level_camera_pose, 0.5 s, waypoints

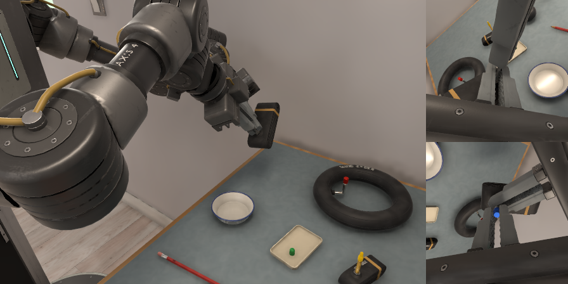R 48 302 574, 49 77 41, 3 -49 87, 9. L 62 325 592, 41 46 -79, -81 57 -8, 7. Camera 506, -3 52 86, 100 7 0
R512575393549577541503451587009 L516581398541546421419557492007

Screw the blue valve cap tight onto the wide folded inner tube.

R512575394550577541503451587024 L516581398541546421418557491000
